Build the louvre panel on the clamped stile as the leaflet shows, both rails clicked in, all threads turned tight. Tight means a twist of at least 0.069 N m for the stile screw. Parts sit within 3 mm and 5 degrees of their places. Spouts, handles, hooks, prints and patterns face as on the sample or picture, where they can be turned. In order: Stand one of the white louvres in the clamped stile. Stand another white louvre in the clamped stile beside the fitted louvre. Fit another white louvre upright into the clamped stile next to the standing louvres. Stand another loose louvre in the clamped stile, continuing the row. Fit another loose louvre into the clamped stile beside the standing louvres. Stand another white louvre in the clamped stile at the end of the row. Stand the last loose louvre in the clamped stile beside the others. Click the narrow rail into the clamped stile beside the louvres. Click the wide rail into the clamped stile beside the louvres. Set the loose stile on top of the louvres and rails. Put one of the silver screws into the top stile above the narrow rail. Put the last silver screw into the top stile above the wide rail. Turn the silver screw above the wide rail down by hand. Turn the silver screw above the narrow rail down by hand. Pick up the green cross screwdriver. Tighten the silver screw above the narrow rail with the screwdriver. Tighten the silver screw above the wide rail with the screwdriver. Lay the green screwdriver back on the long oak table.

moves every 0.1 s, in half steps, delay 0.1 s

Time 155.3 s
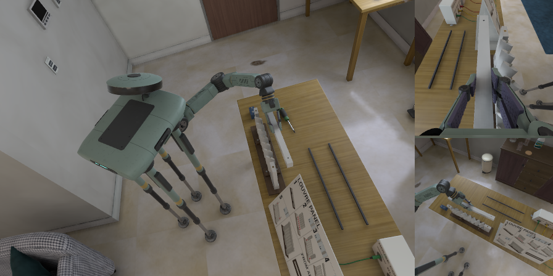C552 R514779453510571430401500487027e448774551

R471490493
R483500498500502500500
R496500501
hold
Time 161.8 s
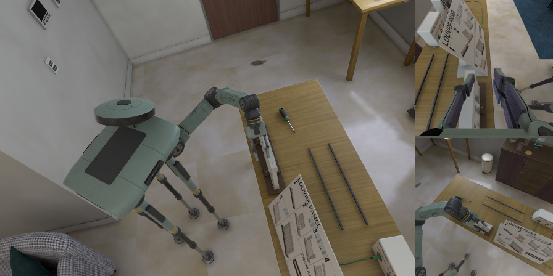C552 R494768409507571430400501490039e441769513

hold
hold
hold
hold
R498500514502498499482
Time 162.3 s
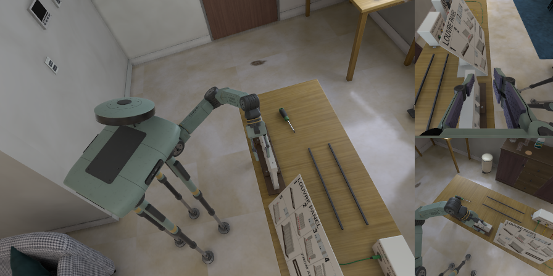C552 R494768409507571430400501490039e441769513

R499502534504496499500
R498502561507492497500
R495500586510488497500
R492498602513484497500
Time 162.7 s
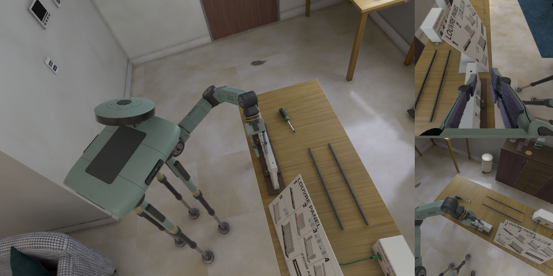C552 R494768416511573432401503487024e437768517

R490496603514482499500
R489496604516482500500
R489496604516482500500
R487496605517480502500
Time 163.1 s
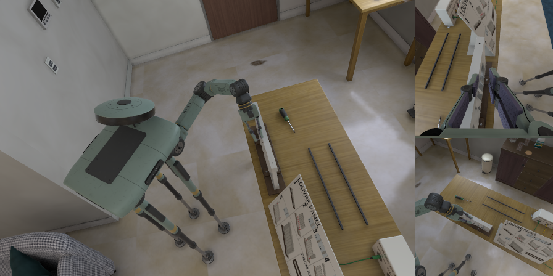C552 R492767439520579442403506475021e424766528

R484496605515480503500
R486496604515480503500
R487500605517480505500
R486502604517480505500
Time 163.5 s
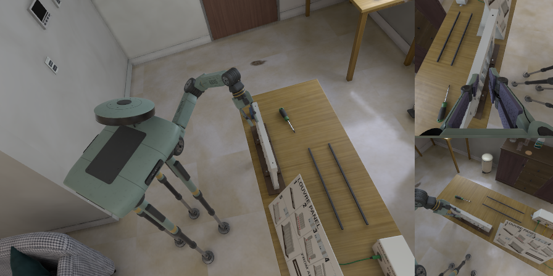C552 R489766462527585455408508461021e410762535

R485504602515480506500
R486508604515480506500
R486514607518480506500
R487520605518482509500
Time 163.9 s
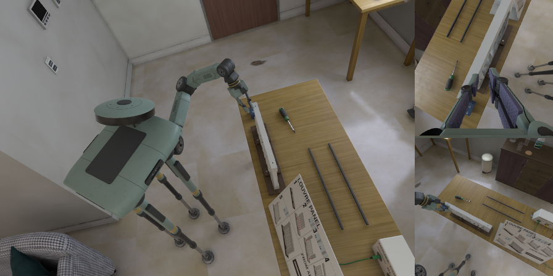C552 R486767485529591469415510448021e399759538

R489526601518482509500
R491538597518484509500e475506507
R493548596516486510500
R497558585514490511500
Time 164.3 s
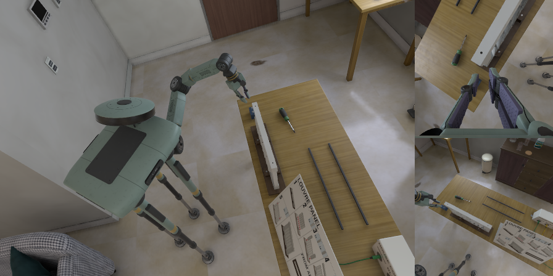C552 R483773508526595485422512439021e391759540

R500570577514494511500
R505582560513498513500
R508592548511502514500
R514598530510508512500
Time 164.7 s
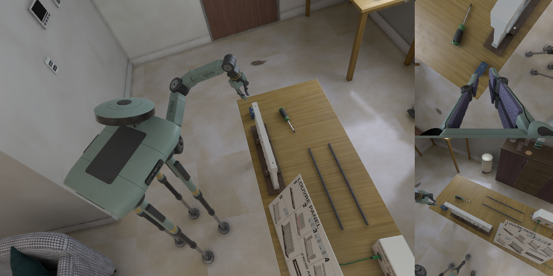C552 R483791526516599497424511436021e390765542

R516598513508512514500
R516596500504516515500
R516590495501518514500
R512568493502518512500
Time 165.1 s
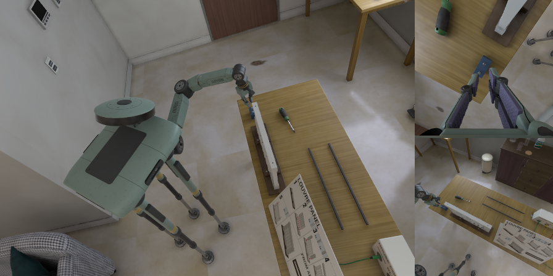C552 R486813529505600500417504445021e397772542

R506538495501514507500
R502518496
R499506498500502503500
hold
